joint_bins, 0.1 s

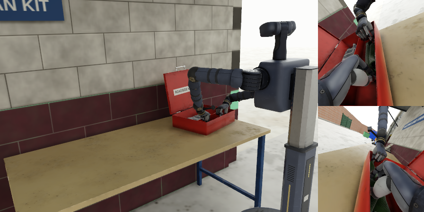R joints 56 19 -62 34 122 -86 -92, 556 -109 64, -28 39 -88, -3 91 41, 14, tips 15 26 124, 15 67 125, 7 44 74, -10 40 66, -21 39 59. L joints 96 20 -147 85 41 11 63, 541 65 51, -5 -13 -99, -50 86 -9, 0, tips 15 -40 125, 17 -53 126, 6 -45 62, -10 -43 56, -22 -41 51. Torso joints 782. Base. Camera -775 1375 697, 80 -54 -25, -56 -82 -4

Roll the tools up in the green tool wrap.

127 128 128 130 128 129 129 39 128 128 128 128 128 128 128 128 128 128 128 128 128 128 128 128 128 128 128 128 128 128 0 128 128 128 128 128 128 128 128 128 128 128 128 128 128 128 128 128 128 128
